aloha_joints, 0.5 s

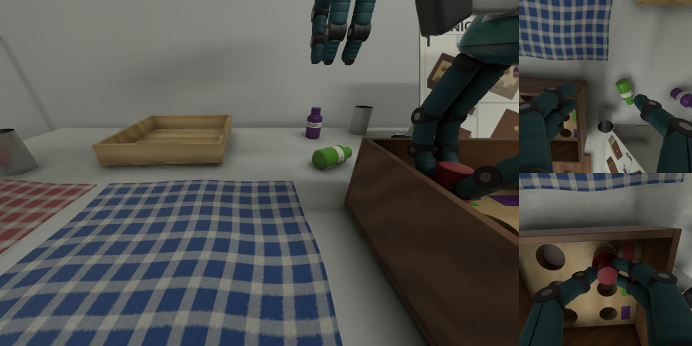R joints 100 76 -75 140 91 -82 86, 340 -180 902, 3 0 -100, 100 1 3, 16, tips 0 -17 145, 12 17 146, -12 16 146. L joints 121 25 -73 75 -79 95 77, 478 -87 1004, 0 0 -100, 100 0 0, 74, tips 0 46 146, 12 -45 147, -12 -45 147. Torso joints 427. Base. Head 0 30. Camera 193 0 986, 87 0 -50, 0 -100 0
[2.117, 0.430, -1.270, 1.308, -1.386, 1.661, 1.352, 0.58, 0.000, 0.046, 0.146, 0.012, -0.045, 0.147, -0.012, -0.045, 0.147, 1.744, 1.326, -1.310, 2.443, 1.590, -1.429, 1.510, 0.13, 0.000, -0.017, 0.145, 0.012, 0.017, 0.146, -0.012, 0.016, 0.146, 0.427, 0.000, 0.000, 0.000, 0.000, 0.523]

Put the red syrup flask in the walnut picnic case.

[2.117, 0.430, -1.270, 1.308, -1.386, 1.661, 1.352, 0.58, 0.000, 0.045, 0.146, 0.012, -0.045, 0.147, -0.012, -0.045, 0.147, 1.717, 1.316, -1.325, 2.443, 1.548, -1.416, 1.515, 0.01, 0.000, -0.008, 0.142, 0.012, 0.009, 0.144, -0.012, 0.009, 0.143, 0.427, 0.000, 0.000, 0.000, 0.000, 0.523]
